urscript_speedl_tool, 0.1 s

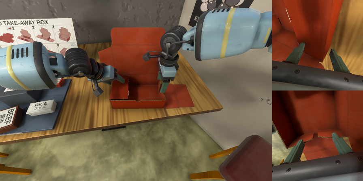R 120 373 357, -2 100 1, -2 -1 100, 75. L -99 380 376, 40 82 41, -92 36 18, 68. Base. Head 0 50. Camera 457, 0 77 64, 100 0 0

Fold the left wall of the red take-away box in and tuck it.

speedl(in_tool([0.000, 0.000, 0.000, 0.00, 0.00, 0.00]), a=5) # right
rq_move(79) # right
speedl(in_tool([0.032, -0.006, 0.035, -0.96, -0.19, 0.03]), a=5) # left
rq_move(107) # left
set_base([0.000, 0.000, 0.00])
set_head([0.00, 0.00])
